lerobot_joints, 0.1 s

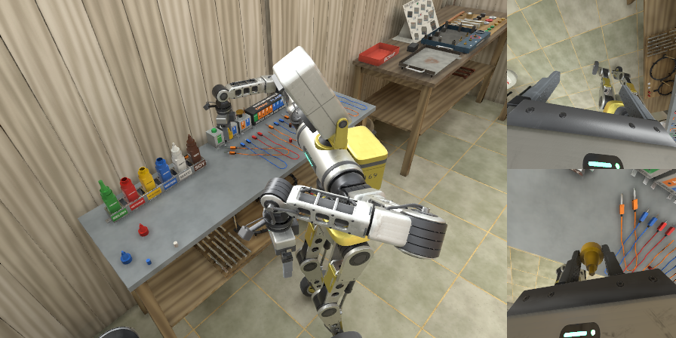R joints 61 95 -54 108 95 -96 37, 328 -473 209, -1 0 -100, -39 -92 0, 39. L joints 3 122 22 118 130 -94 35, 302 316 361, 0 0 -100, 0 -100 0, 110. Torso joints 478. Base. Camera 419 819 1095, -11 -75 -65, -97 22 -9
{"right_j1.pos": 61.3, "right_j2.pos": 95.2, "right_j3.pos": -54.4, "right_j4.pos": 107.7, "right_j5.pos": 94.5, "right_j6.pos": -96.2, "right_j7.pos": 36.8, "right_grip.pos": 35, "left_j1.pos": 3.0, "left_j2.pos": 122.2, "left_j3.pos": 21.9, "left_j4.pos": 118.5, "left_j5.pos": 129.9, "left_j6.pos": -93.8, "left_j7.pos": 35.4, "left_grip.pos": 100, "t1.pos": 478.1, "forward.pos": 0.0, "left.pos": 0.0, "turn_left.pos": 0.0}

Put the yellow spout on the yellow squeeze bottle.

{"right_j1.pos": 61.4, "right_j2.pos": 94.6, "right_j3.pos": -54.3, "right_j4.pos": 107.3, "right_j5.pos": 94.3, "right_j6.pos": -96.7, "right_j7.pos": 36.9, "right_grip.pos": 28, "left_j1.pos": 2.8, "left_j2.pos": 122.2, "left_j3.pos": 21.9, "left_j4.pos": 118.3, "left_j5.pos": 129.9, "left_j6.pos": -93.8, "left_j7.pos": 35.2, "left_grip.pos": 100, "t1.pos": 478.2, "forward.pos": 50.6, "left.pos": 2.1, "turn_left.pos": 5.4}
